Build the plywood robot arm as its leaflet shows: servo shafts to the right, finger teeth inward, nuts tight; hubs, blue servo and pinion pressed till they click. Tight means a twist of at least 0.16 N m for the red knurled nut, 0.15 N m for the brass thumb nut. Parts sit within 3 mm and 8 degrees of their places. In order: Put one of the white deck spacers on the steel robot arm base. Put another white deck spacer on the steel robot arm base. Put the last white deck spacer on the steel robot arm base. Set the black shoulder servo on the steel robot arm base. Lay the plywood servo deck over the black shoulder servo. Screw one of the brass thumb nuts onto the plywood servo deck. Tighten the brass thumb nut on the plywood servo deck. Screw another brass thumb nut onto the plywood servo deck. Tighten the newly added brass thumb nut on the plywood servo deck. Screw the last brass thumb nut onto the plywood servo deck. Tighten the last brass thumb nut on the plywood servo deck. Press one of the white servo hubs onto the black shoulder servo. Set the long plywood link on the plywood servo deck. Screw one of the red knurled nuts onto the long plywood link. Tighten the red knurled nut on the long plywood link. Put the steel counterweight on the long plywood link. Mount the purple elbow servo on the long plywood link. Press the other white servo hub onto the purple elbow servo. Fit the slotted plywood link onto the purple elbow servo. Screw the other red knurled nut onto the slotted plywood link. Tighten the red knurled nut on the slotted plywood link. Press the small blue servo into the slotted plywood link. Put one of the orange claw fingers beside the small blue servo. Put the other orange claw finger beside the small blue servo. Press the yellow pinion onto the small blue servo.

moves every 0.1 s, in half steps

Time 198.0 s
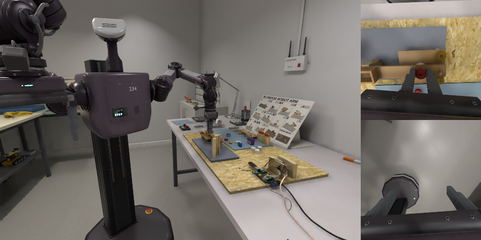C512 R431528330500600500426500433110e366456369 L545580509500600500491500600023e493485555

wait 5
L499500503
hold
hold
L498500501500546500500
L498500501500592500500
L498500501502606499500
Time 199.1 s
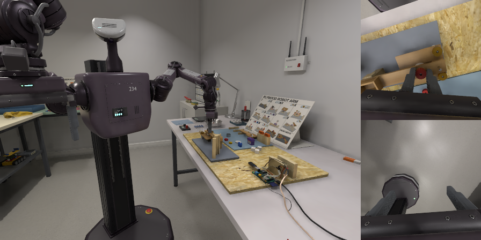C512 R431528330500600500426500433110e366456369 L545580509500600500525500597023e493483554

L498500501502606499500
L499500503500608500500
L499500503500608500500
L498500501500608500500
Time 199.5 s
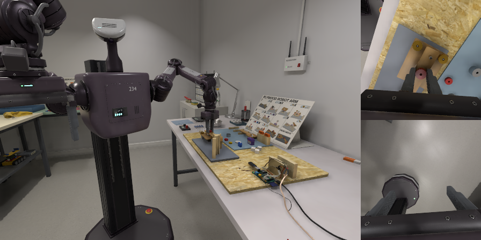C512 R431528330500600500426500433110e366456368 L545580509500600500587500548023e493479552

L498500501500608500500
L498500501500608500500
L498500501500606500500e504488492
L498500501500606500500
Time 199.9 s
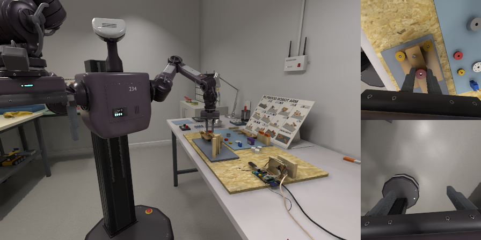C512 R431528330500600500426500433110e366456369 L545580509500600500595500469023e493475550

L498500501500608500500
L498500501500608500500
L498500501500608500500
L498500501500608500500
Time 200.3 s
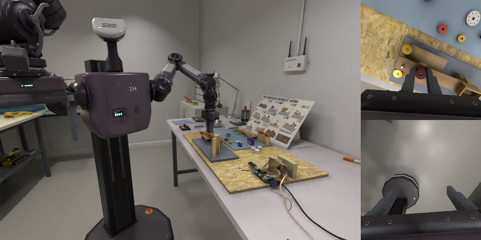C512 R431528330500600500426500433110e366456368 L545580509500600500543500410023e494471547

L498500501500608500500
L498500501500608500500
L498500501500606500500e503488490
L498500501500606500500e501506504
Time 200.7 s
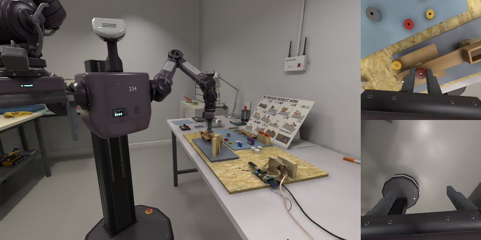C512 R431528330500600500426500433110e366456368 L545580509500600500463500407023e494467544

L498500501500608500500e502506506
L499500503500608500500
L499500503500608500500e503504501
L498500501500608500500e502508506
